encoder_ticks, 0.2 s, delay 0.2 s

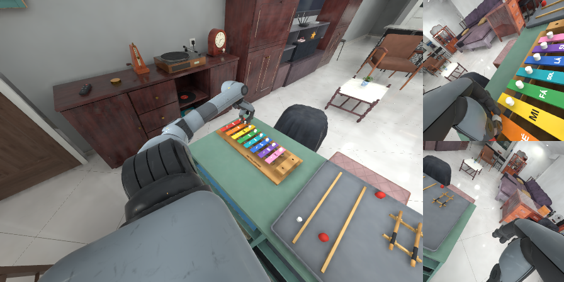R joints -31 69 75 126 94 -99 12, 336 -502 365, 0 0 -100, 100 0 0, 96, tips 17 -13 122, 29 106 123, 6 107 125, -18 107 121. L joints 14 57 7 77 72 -70 -31, 570 558 64, -1 -1 -100, -95 32 0, 5, tips 16 -35 123, 25 -59 125, 6 -54 124, -13 -42 57. Torso joints 599. Base. Head 62 46. Camera 88 71 575, 33 61 -72, 88 -47 0
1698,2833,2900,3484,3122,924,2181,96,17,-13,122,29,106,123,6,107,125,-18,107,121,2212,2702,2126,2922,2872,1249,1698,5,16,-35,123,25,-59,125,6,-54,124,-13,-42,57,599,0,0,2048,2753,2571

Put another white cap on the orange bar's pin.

1698,2833,2900,3484,3122,924,2181,96,17,-13,122,29,106,124,6,107,125,-18,107,121,2212,2699,2125,2919,2871,1253,1695,0,18,-42,121,25,-54,123,6,-52,123,-13,-41,58,599,0,0,2048,2753,2571
